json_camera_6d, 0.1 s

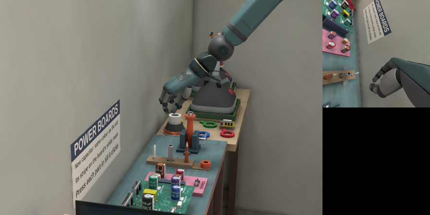R 28 8 1609, -23 79 56, -90 5 -44, 0, tips 16 37 122, 16 57 123, 6 43 73. Camera 657, 2 -95 -31
{"arm": {"position": [0.028, 0.008, 1.609], "rotation": [0.376, 0.608, -0.699, -0.897, 0.049, -0.440], "gripper": 0.000, "thumb": [0.016, 0.037, 0.122], "index": [0.016, 0.057, 0.123], "middle": [0.006, 0.043, 0.073]}}

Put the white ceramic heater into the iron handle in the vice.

{"arm": {"position": [-0.004, 0.035, 1.591], "rotation": [0.407, 0.605, -0.684, -0.878, 0.052, -0.476], "gripper": 0.008, "thumb": [0.015, 0.029, 0.125], "index": [0.015, 0.064, 0.126], "middle": [0.006, 0.044, 0.075]}}
